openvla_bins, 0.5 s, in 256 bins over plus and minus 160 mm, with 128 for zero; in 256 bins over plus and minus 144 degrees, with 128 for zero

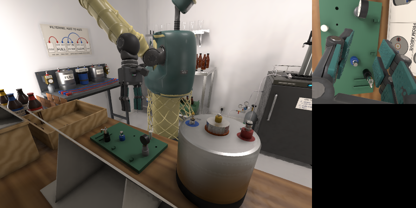R -94 8 557, 5 99 10, -77 10 -64, 42. Camera 1219, -1 -93 -38

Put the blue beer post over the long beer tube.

84 176 179 139 109 124 96
